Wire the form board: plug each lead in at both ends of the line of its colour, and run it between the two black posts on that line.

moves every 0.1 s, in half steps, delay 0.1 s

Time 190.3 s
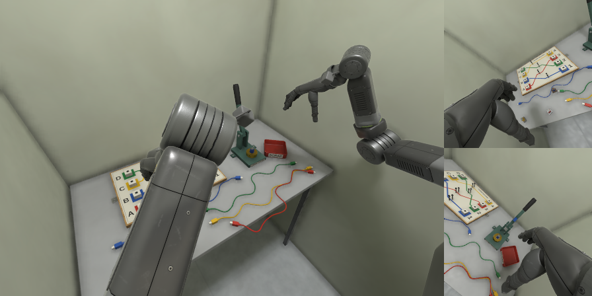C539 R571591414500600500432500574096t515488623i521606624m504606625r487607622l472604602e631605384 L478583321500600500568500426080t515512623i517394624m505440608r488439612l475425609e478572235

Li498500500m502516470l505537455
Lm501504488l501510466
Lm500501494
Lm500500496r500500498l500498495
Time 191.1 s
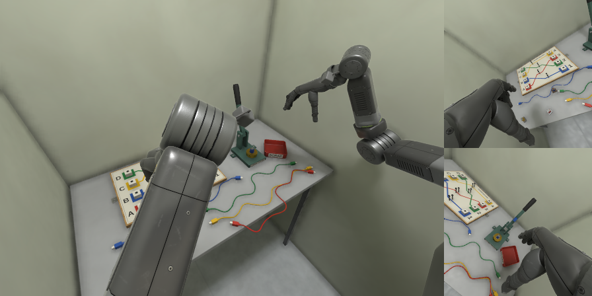C539 R571591414500600500432500574091t515488623i519605624m504582622r487588622l472597606e631605384 L478583321500600500568500426072t515512623i515394624m506456575r490460567l479461560e478572235

Rm502461457r503451448l507440468
Ri498500500m502484470l505463455
Rl501490466
Rm500499494
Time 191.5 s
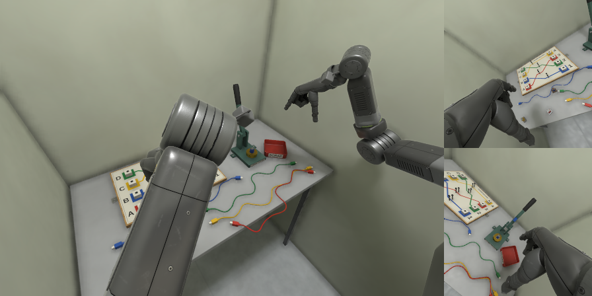C539 R571591414500600500432500574072t515488623i515605624m506544578r490539571l478538564e631605384 L478583321500600500568500426072t515512623i515394624m506456575r490460566l479461560e478572235

Rm500500496r500500498l500502495
Rm500500497r500501496l501501497
R503500499r500501496e505498496 L503500499e502496497
Rr500500498l500500499e509494492 Le504490493
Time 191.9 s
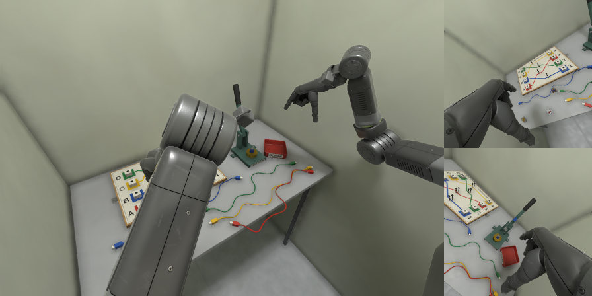C539 R571591414500600500432500574072t515488623i515606624m506544574r490540567l479539560e632605384 L478583322500600500568500426072t515512623i515394624m506456575r490460566l479461560e478571235

Rr500500499e513490489 Le503486490
Re514490487 Le504484489
Re516488484 Le505480487
Re517484482 Le505478487
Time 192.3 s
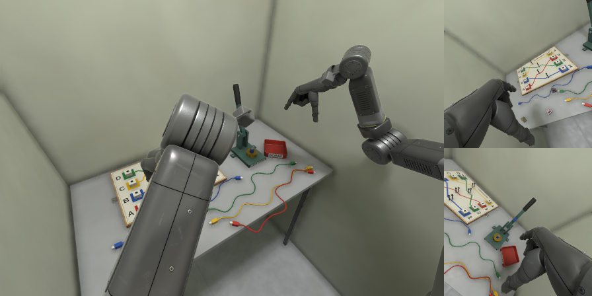C539 R571591414500600500432500574072t515488623i515606624m506544574r490540566l479539560e635603381 L478583321500600500568500426072t515512623i515394624m506456575r490460566l479461560e479567233

Re517482482 L501500498e505478487
R501500498e516484484 Le505478487
Re515484486 Le504478489
R501498498e512484486 L501498498e505480491
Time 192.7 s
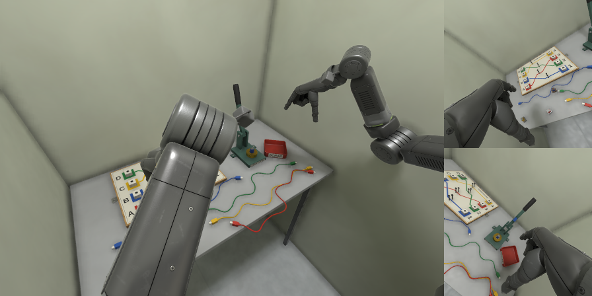C539 R571591414500600500432500574072t515488623i515606624m506544574r490540566l479539560e638599378 L478583321500600500568500426072t515512623i515394624m506456575r490460566l479461560e480562230

Re510486487 L501496498e504484493
Le502488492
R501496498
R501496498
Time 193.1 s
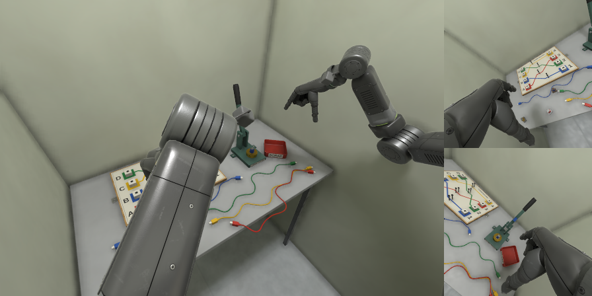C539 R571591414500600500433500574072t515488623i515606624m506544574r490540566l479539560e640596376 L478583321500600500568500426072t515512623i515394624m506456575r490460566l479461560e481560229

hold
hold
hold
R488512497502504497500t500501500i500499500 L503496499t500499500i500501500
R472530496505508491500t500506502i500494502 Lt500494502i500506502
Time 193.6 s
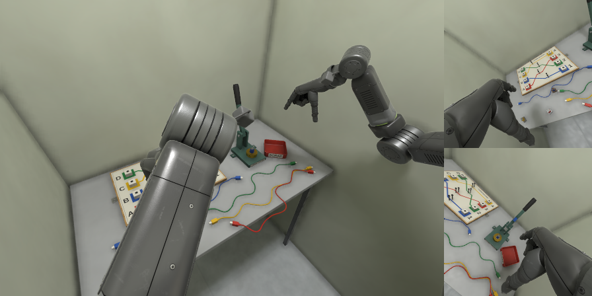C539 R571592414501600500433500574072t515488623i515605624m506544574r490540566l479539560e639597376 L478583321500600500568500426072t515512623i515395624m506456575r490460566l479461560e481560229

R461546496507514483500t500511501i500489501 L506502501t500489501i500511501
R455558497509518480500t500515501i500485501 L509510505t500485501i500515501
R456564496510520478500i500489500 L516520509500504504500i500511500
R464568495512522475500t500510500i500490500 L522526513498510508500t500490500i500510500
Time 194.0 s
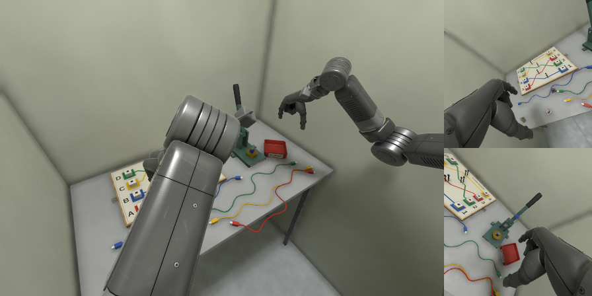C539 R562603414513599504442504581051t515502625i515591626m506544574r490540566l479539560e631598373 L479585322500600500567500426050t515498625i515409626m506456575r490460566l479461560e481561230

R473568494513524473500t500511500i500488500 L529534517496516514500t500489500i500512500
R483564493512524475500t500512500i500489500 L535540520495522520500t500488500i500511500
R493558492512522475500t500510500i500489500 L540548523494526522500t500490500i500511500
R503556490512522475500t500509500i500488500 L541554526492526521500t500491500i500512500
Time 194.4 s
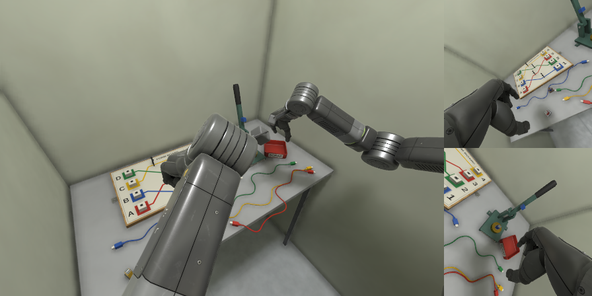C539 R557620413537593509460507592029t515516625i515576626m506544574r490540566l479539560e621600369 L486595327485599497554505416029t515484625i515424626m506456575r490460566l479461560e482565234

R512552491512524475500t500509500i500494500 L543558530494524522500t500491500i500506500
R518550492512524475500t500509500i500494500 L546564529494524522500t500491500i500506500e507524532
R525546493512522475500t501509498i501488497m500500499r500500499l500500499 L546566529494526522500t501491498i501512497m500500499r500500499l500500499
R531546490511522474500t500501500i500497500m501500500r499500500l501500500 L547570530494526522500t500499500i500503500r499500500l501500500
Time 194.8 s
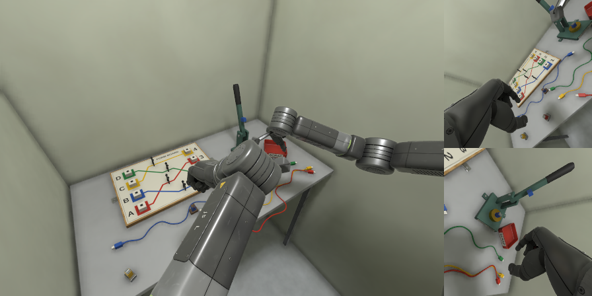C539 R561629411553584509476504597015t515526625i516567626m506544574r490540566l479539560e616602366 L493607333471596496539508408015t515474625i516433626m506456575r490460566l479461560e483570242

R536544491510522475500t500507498i500494498m500500499r500500499 L549576531494526522500t500493498i500506498
R539542493509518480500t501519494i502484494m500500498r500500498l500500498 L547576530494524522500t501481494i502516494m500500497r500500497l500500498
R545542489506510490500t499499501i499503501m500500501r500500501l500499500 L547578530494526522500t499501501i499497501m500500501r501500500l500501500
R548540489502504497500t499492502r500500501l500500501 L547582530493528524500r500500501l500500501e523534541
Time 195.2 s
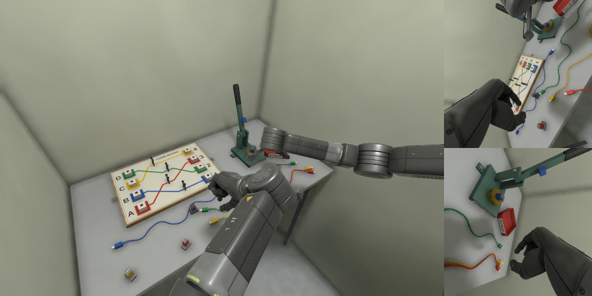C539 R569639409568573506491500600000t516539621i517553621m506544573r490540565l479539558e616605362 L503624340455589499519508402000t516461621i517447621m506456572r490460565l479461558e488580251

R549536491t499489503l500500501 L545580526493528524500t499511503i498488503m500500502l500500501e524532539
R547538490 L542580524493528524500e527534537
R543536490 L535576520494526522500e527532529
R539534493 L530570515495526520500
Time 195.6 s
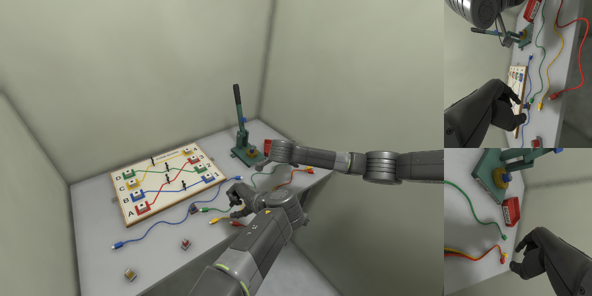C539 R579648407568573506492500600012t515528624i515565626m507544575r490540566l478539560e626610361 L511642346440580505497504400012t515472625i515435625m506456575r490460566l478461560e493587259

R534534494 L522560510495520516500
R527532493 L514554508498512511500
R519528495 L509542505
R512522495 L506532501
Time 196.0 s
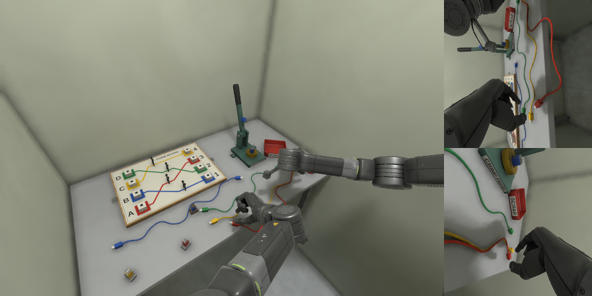C539 R586656406568573506492500600012t515527625i515565626m507544575r490540566l478539560e632613360 L515655349433573511484500401012t515472624i515434625m506456575r490460566l478461560e498593261

R506512497 L503516499500500500500
hold
hold
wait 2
R499496497 L499496497
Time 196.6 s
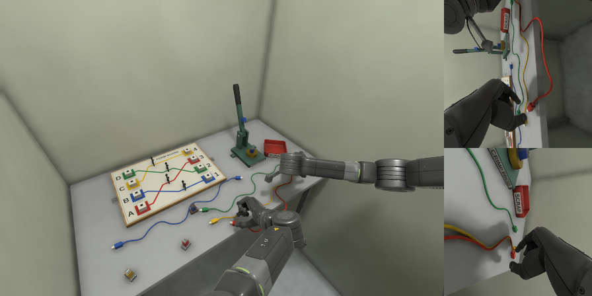C539 R587658406568573506492500600012t515527625i515565626m507544575r490540566l478539560e632614359 L516658349433573511484500401012t515472624i515434625m506456575r490460566l478461560e499594262

R499494497e502496508 L499494497
Re502496508 Le496494502
hold
hold
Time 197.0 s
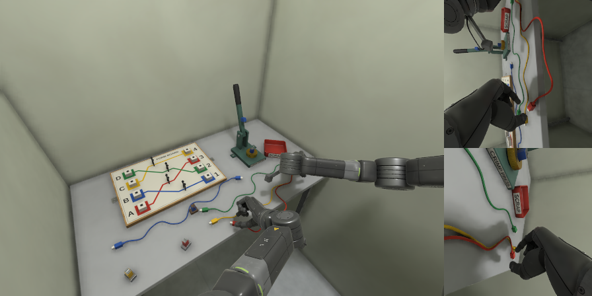C539 R587658406568573506492500600012t515527625i515565626m507544575r490540566l478539560e632613360 L516657349433573511484500401012t515472624i515434625m506456575r490460566l478461560e498593262

hold
L501512498
L500524500
L500528500
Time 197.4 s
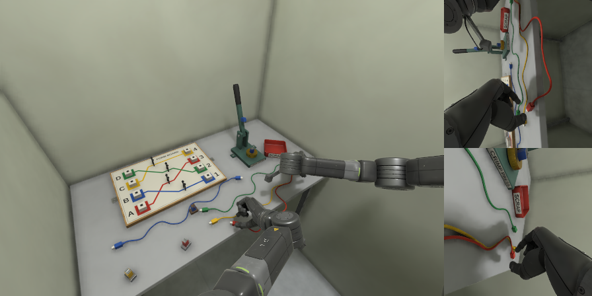C539 R587658406568573506492500600012t515527625i515565626m507544575r490540566l478539560e632613360 L516661349433573511484500401012t515472624i515434625m506456575r490460566l478461560e499595262

L500526500
L501522498
L501514498
hold
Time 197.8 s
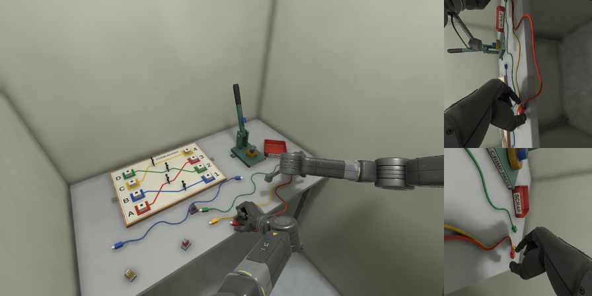C539 R587658406568573506492500600012t515527625i515565626m507544575r490540566l478539560e632613360 L516665350433573511484500401012t515472624i515434625m506456575r490460566l478461560e501597262

L501500498
hold
Lt500494500i500504500
hold
Lt500494500i500504500
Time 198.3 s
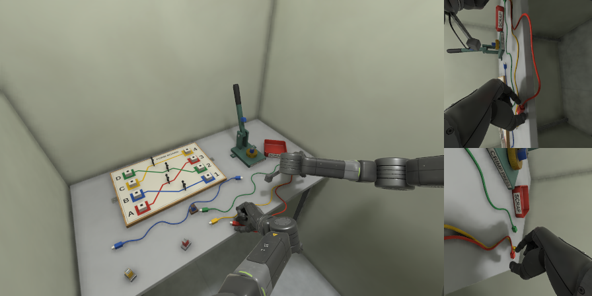C539 R587658406568573506492500600012t515527625i515565626m507544575r490540566l478539560e632613360 L516666350433573511484500401007t515468625i515437625m506456574r490460566l478461560e501597262

Lt500495500i500504500
Lt500495500i500504500
Lt500497500i501505500
Lt501496499i501504499m500500499r500500499
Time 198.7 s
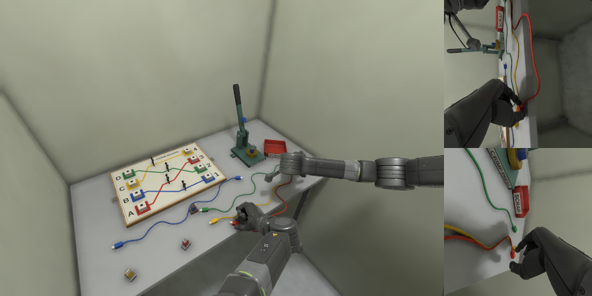C539 R587658406568573506492500600012t515527625i515565626m507544575r490540566l478539560e632613360 L516666350433573511484500401002t515465625i515440626m506456574r490460566l478461560e501597262

Lt501491497i501508497m500500497r500500497l501500498
Lt502487495i502511495
Lm500500497r500500497l501499497
Lt501487496i502512496m500500497r500500497
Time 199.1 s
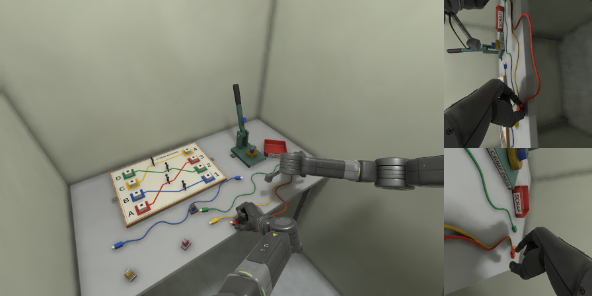C539 R587658406568573506492500600012t515527625i515565626m507544575r490540566l478539560e632613360 L516666350433573511484500401000t515463624i516441625m506456571r490460563l479461557e501597262

Lm500500497r500500497l501500498
Lm500500497r500500497l500500498
hold
Li502513496m500500497r500499497l500500498
L497492498
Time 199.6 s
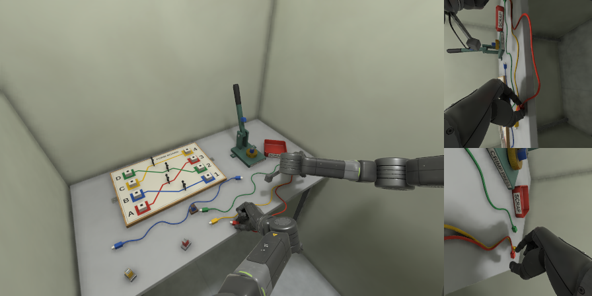C539 R587658406568573506492500600012t515527625i515565626m507544575r490540566l478539560e632613360 L516666350433573511484500401000t515463624i516441625m507456567r490460559l479460554e501597262

L490482494m500500497r500499498l500499498
L478474490
L468472488m500499497r500499498l500499498e475472483
L456474484
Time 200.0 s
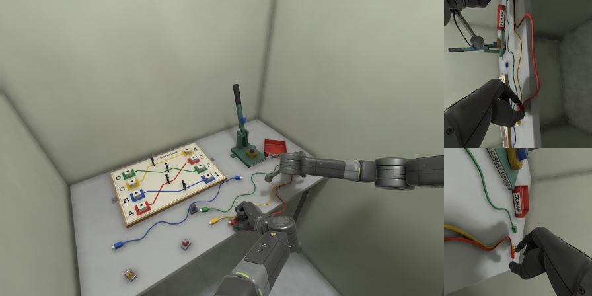C539 R587658406568573506492500600012t515527625i515565626m507544575r490540566l478539560e632613360 L512662348433573511484500401000t515464624i516441625m507456564r490459557l478459552e498594259

L448480482
L448486482r499498499l500499500
L454490483
L464494486
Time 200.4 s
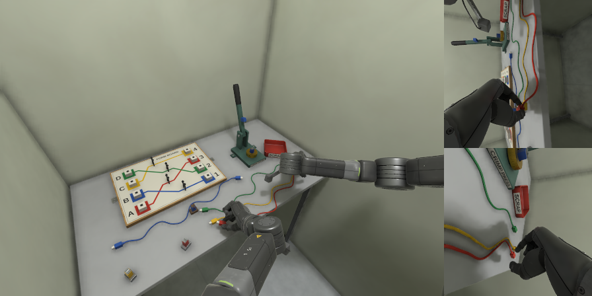C539 R587658406568573506492500600012t515527625i515565626m507544575r490540566l478539560e632613360 L501658345433573511484500401001t515464624i516441625m507455563r490457556l478458551e493589253

L472496488
L483496493
L493498496
hold
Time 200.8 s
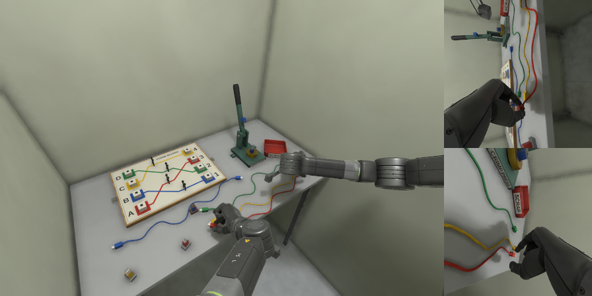C539 R587658406568573506492500600012t515527625i515565626m507544575r490540566l478539560e632613360 L496658343433573511484500401001t515464624i516441625m507455563r489457556l478458551e491588250

hold
hold
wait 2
L503498499
hold
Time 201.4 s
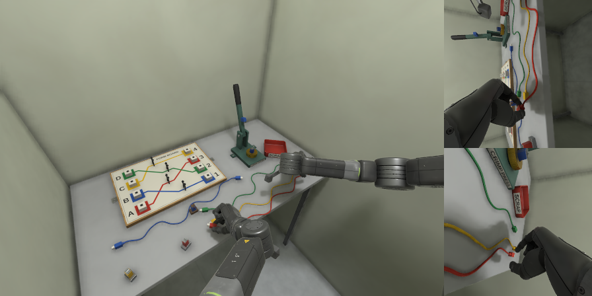C539 R587658406568573506492500600012t515527625i515565626m507544575r490540566l478539560e632613360 L496658343433573511484500401001t515464624i516441625m507455563r489457556l478458551e491588250

hold
hold
R501498498500492500500 L492490498500494500500
R502498497500484500500 L484480495500486500500e494486506
R503498495500478500500 L473472491500482500500
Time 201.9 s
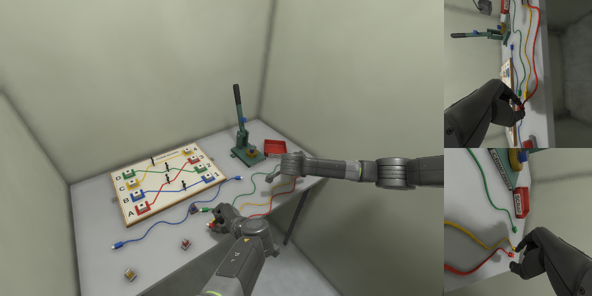C539 R587658406568573510486500599012t515527625i515565626m507544575r490540566l478539560e634614360 L494656342432573508489500401001t515464624i516441625m507455563r489457556l478458551e491587251

R502498497500476500500 L465472489500478500500
R500498496500476500500 L459476488500478500500
R500498496500480500500 L460482489500482500500
R502498497500484500500 L467486490500486500500
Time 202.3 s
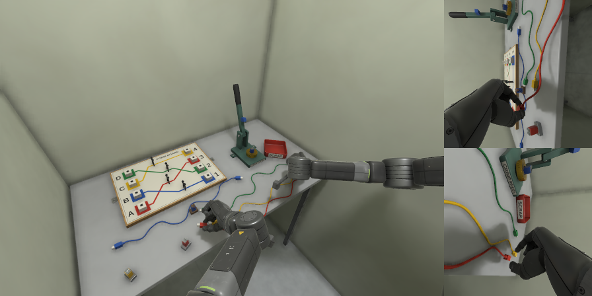C539 R587658406565573521469500595012t515527625i515565626m507544575r490540566l478539560e641614361 L486652340432573497504500400001t515464624i516441625m507455563r489457556l478458551e490585250

R501498498500488500500 L475490490500490500500
hold
L497496498
hold
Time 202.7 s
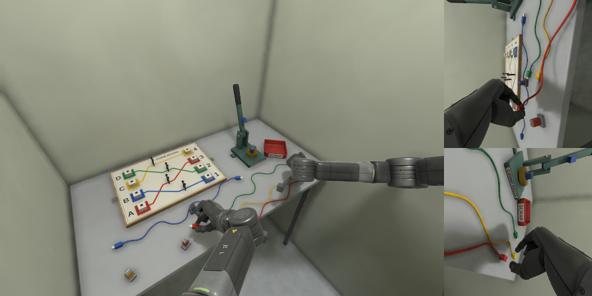C539 R587658406564573524464500593012t515527625i515565626m507544575r490540566l478539560e643613361 L483651339432573494508500400001t515464624i516441625m507455563r489457556l478458551e489584249

hold
hold
hold
hold
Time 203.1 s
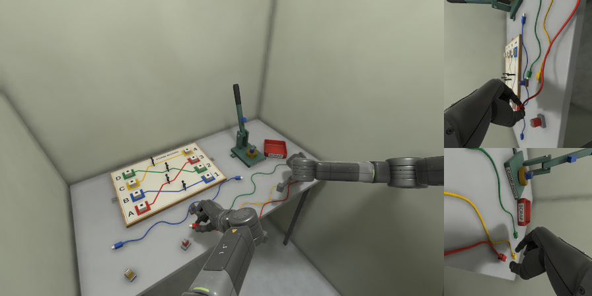C539 R587658406564573524464500593012t515527625i515565626m507544575r490540566l478539560e643614361 L483651339432573494508500400001t515464624i516441625m507455563r489457556l478458551e489584249

R503506490500494500500
R505516484501490503500
R506526485
R503530490500498500500
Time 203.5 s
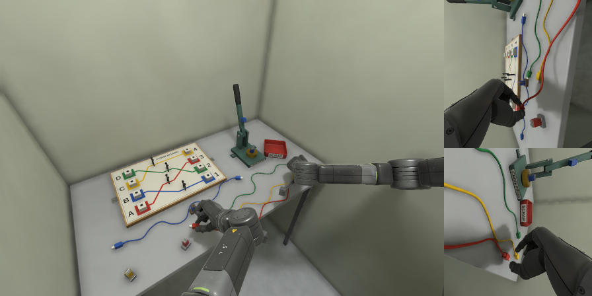C539 R587662403562574527460499592012t515527625i515565626m507544575r490540566l478539560e645615360 L483651339432573494508500400001t515464624i516441625m507455563r489457556l478458551e489584249

R500526496 Lt503487496
R499516497
R501508498
hold
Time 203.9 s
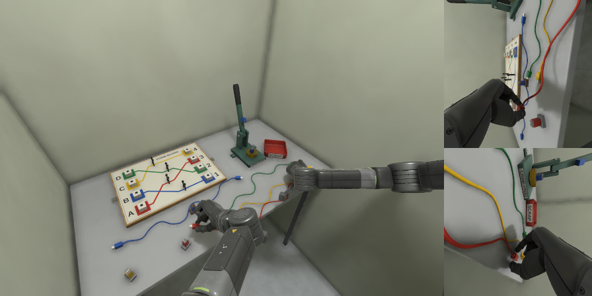C539 R587666403562573527460500592012t515527625i515565626m507544575r490540566l478539560e644616359 L483651339432573494508500400001t516464625i516441625m507455563r489457556l478458551e489584249

hold
Rt500504500i500496500 L501498498
Rt500506500i500494500
Ri501494500
Rt500505500i501493500 Lt501488496
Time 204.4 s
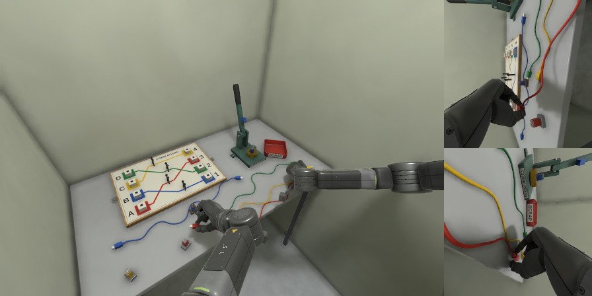C539 R587666403562573527460500592006t515532625i515561626m507544575r490540566l478539560e644616359 L483651339432573494508500400001t516464625i516441625m507455563r489457556l478458551e489584249

Rt500505500i501493500
Rt500501499i500497499
Rt501506498i501493497m500500498r500500499l500500499
Rt501509497i502490496m500500497r500500497l501500497
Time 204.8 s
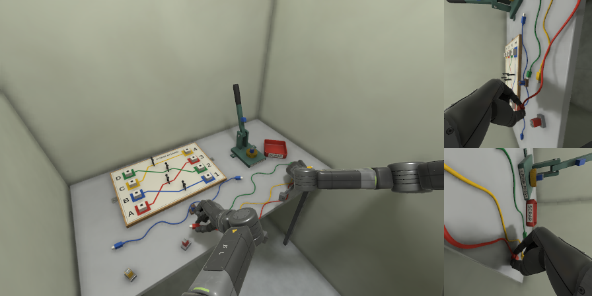C539 R587666403562573527460500592003t515533624i516558626m507544574r490540566l478539559e644616359 L483651339432573494508500400001t516464625i516441625m507455563r489457556l478458551e489584249

Rt501506498i501494498m500500497
Rm500500497r500500497l501501497
Rm500500497r500500497
Rm500500497l500501498
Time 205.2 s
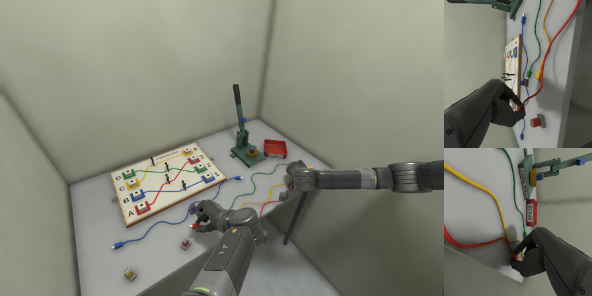C539 R587666403562573527460500592002t515533624i516558626m507544571r490540562l479540556e644616359 L483651339432573494508500400001t516464625i516441625m507455563r489457556l478458551e489584249

hold
Rm500500497r500501498l500501499
hold
hold
R503498499
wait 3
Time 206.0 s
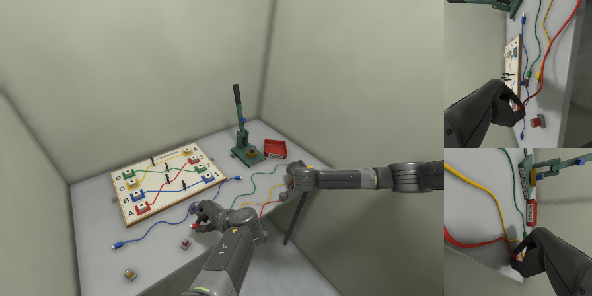C539 R587666403562573527460500592002t515533624i516557626m507544566r490541560l479541554e645616359 L483651339432573494508500400001t516464625i516441625m507455563r489457556l478458551e489584249

R498480499 L498486499t500488496
R494460499 L497472498
R488444497499498502500 L493462500502498497500
R481436496497498505500 L490456501503494490500
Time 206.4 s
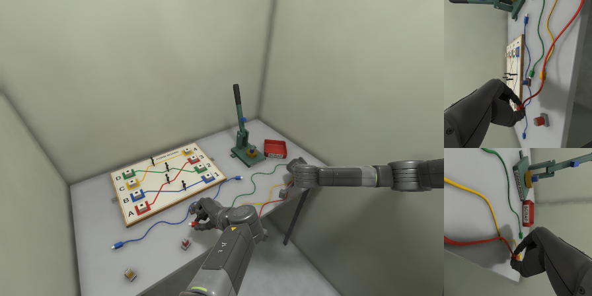C539 R586659403562574527459500591002t515533624i516558626m507544566r490541560l479541554e644614360 L482646339433574495509501400001t515464624i516441625m507455563r489457556l478458551e488582249

R477432496497496510500e493482519 L486454501506488482500e488470493
R474432497495494513500e495480520 L480454502508484474500
R471436497492494514500e490484517 L477456503511482469500
R465436496492494514500e482486515 L475456504511480469500
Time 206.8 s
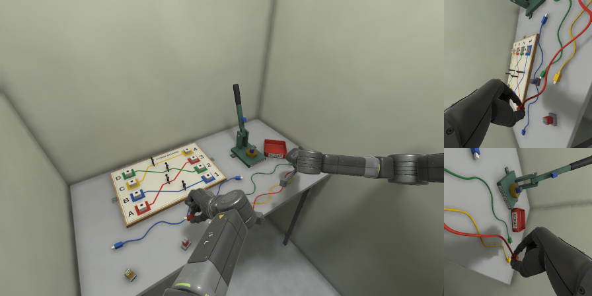C539 R580645403554580526456500590002t515533624i516558626m507544566r490541560l479541554e643611364 L478637340448585492520504402001t515464624i516441625m507455563r489457556l478458551e486576246

R462442494492494514500 L475458504511482469500
R456442496492494514500 L470460504511482469500
R452448495492494514500 L467464504511482469500
R448452493494494515500 L466466506510482471500
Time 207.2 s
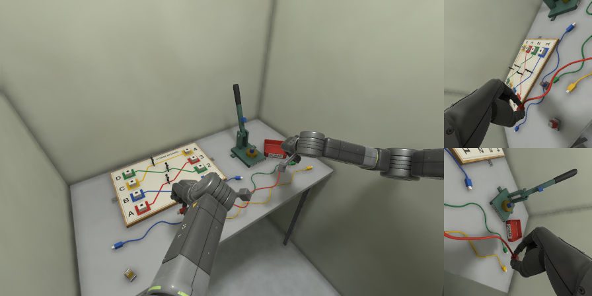C539 R570633401544587523452501588002t515533624i516558626m507544566r490541560l479541554e637608366 L472629341470595494535505406001t515464624i516441625m507455563r489457556l478458551e484572243

R446456494494494515500 L465470505510482471500
R443458495492494514500 L463472504510482471500
R445464496493496512500 L465474505509482473500
R447470495495496513500 L467478504510484475500
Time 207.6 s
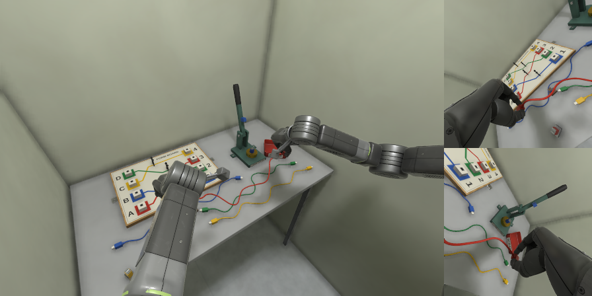C539 R555624400533592520448500585002t515533624i516558626m507544566r490541560l479541554e627606367 L464623343495600499549502413001t515464624i516441625m507455563r489457556l478458551e483570243

R457478494496496511500 L475484504507488481500
R470484496496496507500 L480488502505492487500
R485490498498498503500 L490492501504496493500
hold
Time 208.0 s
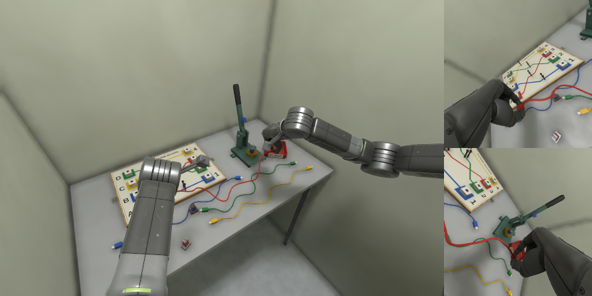C539 R549621400529594518446500584002t515533624i516558626m507544566r490541560l479541554e622604366 L461622343503600502554500416001t515464624i516441625m507455563r489457556l478458551e483570243

L503498499
hold
hold
hold
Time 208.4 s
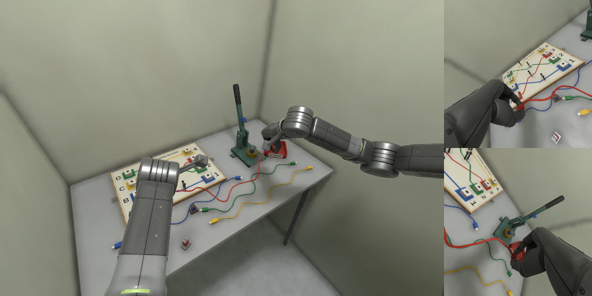C539 R549622400529594518446500584002t515533624i516558626m507544566r490541560l479541554e622604366 L461622343503600502554500416001t515464624i516441625m507455563r489457556l478458551e483570243

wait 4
Le507526504
Le515550506
Le518556508
Le519552511
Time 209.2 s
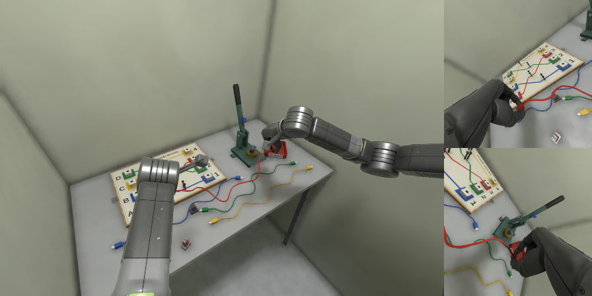C539 R549621400529594518446500584002t515533624i516558626m507544566r490541560l479541554e622604366 L461622343503600502554500416001t515464624i516441625m507455563r489457556l478458551e486578244

Le521552515
R503498499 Le525552517
Le527550521
Le530548524
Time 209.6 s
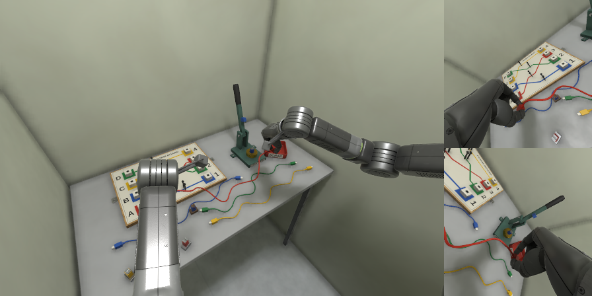C539 R549622400529594518446500584002t515533624i516558626m507544566r490541560l479541554e622604366 L461622343503600503554500416001t515464624i516441625m507455563r489457556l478458551e491589247

Le532546528
Le536544530
Le538540534
Le541538537
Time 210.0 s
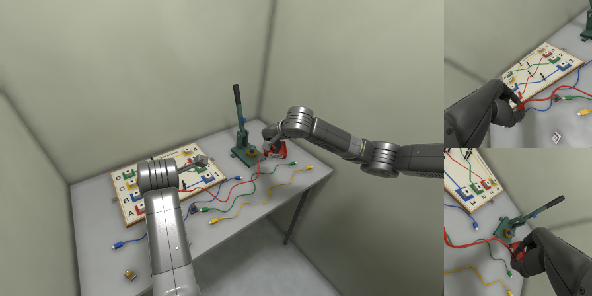C539 R549622400529594518446500584002t515533624i516558626m507544566r490541560l479541554e622604366 L461622343503600503554500416001t515464624i516441625m507455563r489457556l478458551e499599253

Le541534540
Le544530544
Le546524545
Le535514536
